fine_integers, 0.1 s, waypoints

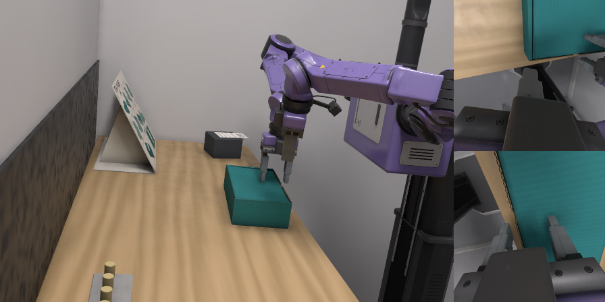R 374 8 85, 0 0 -100, 100 -4 0, 56. L 399 203 202, -4 -24 -97, -24 -94 25, 0. Base. Camera 718 1364 507, -14 -96 -25, -99 12 11
37435,816,8526,22621,21790,-5,5593,39909,20318,20207,28699,-3568,-167,0,0,0,0

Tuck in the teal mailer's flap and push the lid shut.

37741,117,13401,22652,21803,-21,5593,39845,20273,20133,28697,-3570,-165,0,6,0,8
